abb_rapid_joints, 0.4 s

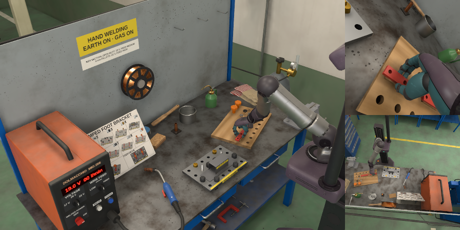R joints -25 53 -41 113 -59 -39 56, 548 -26 39, 2 -8 -100, 96 29 0, 18, tips 15 31 124, 23 64 125, 5 63 125, -10 42 56, -22 41 51. Torso joints 747. Base. Camera -436 1335 1332, 63 -54 -57, -67 -74 -5
MoveAbsJ [-25.1,53.0,-41.3,112.8,-59.4,-38.8,56.4], vmax, fine, tool0;
g_MoveTo 17.8;
Set_thumb [15.3,30.8,123.6];
Set_index [23.0,64.0,125.2];
Set_middle [4.9,63.4,124.9];
Set_ring [-10.0,41.8,56.4];
Set_little [-21.7,41.3,51.1];
Set_torso [746.6];
Set_base [0.0,0.0,0.0];

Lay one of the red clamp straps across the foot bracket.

MoveAbsJ [-16.5,45.0,-30.4,113.3,-63.5,-30.1,52.6], vmax, fine, tool0;
g_MoveTo 3.2;
Set_thumb [18.6,61.1,110.4];
Set_index [21.4,46.5,119.1];
Set_middle [4.9,47.3,117.8];
Set_ring [-10.1,41.8,56.4];
Set_little [-21.2,40.8,51.4];
Set_torso [745.2];
